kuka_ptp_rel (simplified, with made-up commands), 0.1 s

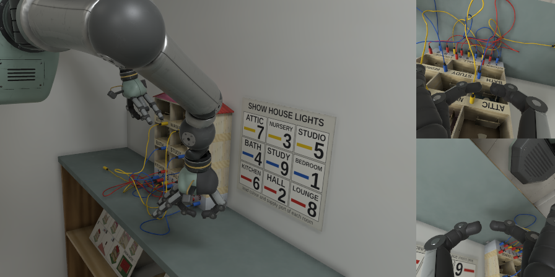R joints 94 94 -123 124 -50 -12 -18, 356 -404 130, 19 17 -97, -65 76 0, 12, tips 0 -16 129, 23 103 129, 0 14 131, -23 103 129. L joints 103 33 -106 122 -70 -8 89, 483 98 265, 23 -9 -97, -3 99 -10, 12, tips 0 16 129, 23 -98 133, 0 -14 131, -23 -99 132. Torso joints 874. Base. Camera -169 -1054 542, 62 74 -25, 77 -63 4

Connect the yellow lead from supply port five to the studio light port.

R: PTP_REL {A1 0.11, A2 0.01, A3 0.12, A4 -0.06, A5 -0.22, A6 0.16, A7 0.04}
L: PTP_REL {A1 2.29, A2 0.97, A3 -4.18, A4 5.12, A5 0.47, A6 -2.08, A7 10.18}
L: GRIP(12.6)
L: SET_ring({ring_x 0.0, ring_y -0.5, ring_z -1.5})
SET_torso({t1 -1.2})
